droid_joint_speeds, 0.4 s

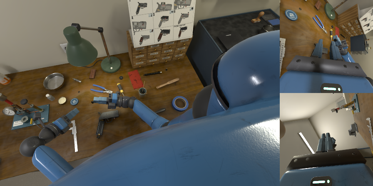R joints -13 -1 69 122 -61 162, 484 48 174, 44 86 26, -16 36 -92, 2. L joints 21 -14 122 53 -84 163, 447 169 215, 55 -63 -54, -26 -75 61, 27. Torso joints 727. Base. Head -29 63. Camera 85 -30 872, 40 -22 -89, -48 -88 0

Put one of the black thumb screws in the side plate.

[-0.03, 0.01, -0.05, 0.04, 0.00, -0.03, 1.00, -0.40, 0.13, -0.49, 0.39, 0.24, 0.18, 0.72, 0.000, 0.000, 0.000, 0.000, 0.00, 0.00]
